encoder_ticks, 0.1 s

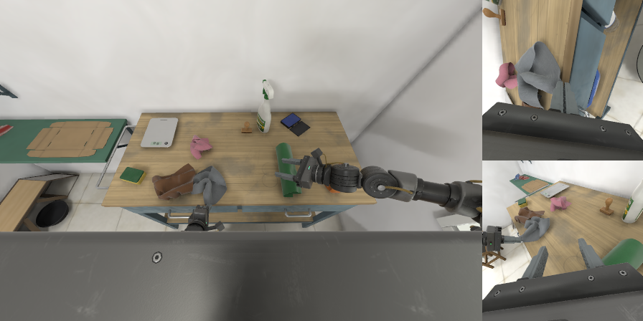R joints 41 63 -84 126 -5 -13 52, 418 -160 1020, 43 77 -47, 87 -49 0, 60. L joints -9 26 -74 119 69 -41 -92, 308 143 860, 73 -10 -68, -67 9 -74, 2. Torso joints 893. Base. Head 0 59. Camera 118 0 1573, 52 0 -86, 0 -100 0
2513,2762,1094,3486,1994,1896,2644,60,1941,2343,1211,3399,2832,1579,997,2,893,0,0,2048,2047,2718

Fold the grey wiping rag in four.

2513,2762,1095,3486,1993,1896,2644,60,1941,2342,1211,3401,2834,1579,994,0,893,0,0,2048,2047,2718
